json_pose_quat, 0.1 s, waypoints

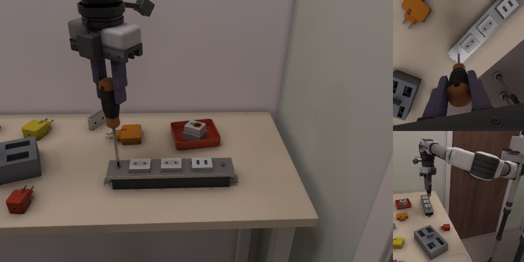R 708 25 196, 1 1 -100, -21 -98 -1, 28. Base. Camera 208 -280 474, 81 24 -53, 30 -95 2
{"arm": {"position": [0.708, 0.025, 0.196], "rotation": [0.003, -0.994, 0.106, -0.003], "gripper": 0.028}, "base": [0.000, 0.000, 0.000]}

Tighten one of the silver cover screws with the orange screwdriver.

{"arm": {"position": [0.707, 0.023, 0.190], "rotation": [0.002, -0.884, 0.467, 0.000], "gripper": 0.019}}
